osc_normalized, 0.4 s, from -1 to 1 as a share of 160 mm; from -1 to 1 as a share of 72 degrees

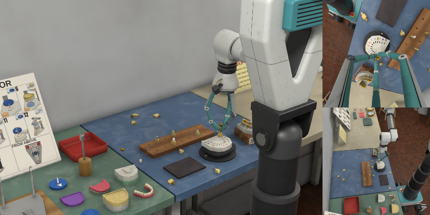R 388 -165 92, 6 -1 -100, 100 -7 6, 7, tips 0 -4 198, 12 6 199, -11 6 200. Base. Camera -753 879 869, 74 -52 -42, -58 -82 -1

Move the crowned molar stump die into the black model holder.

[-0.001, -0.009, -0.011, 0.000, 0.000, -0.011, 1.00, 0.000, 0.000, 0.000, 0.000, 0.000, 0.000, 0.000, 0.000, 0.000, 0.000, 0.000, 0.000]
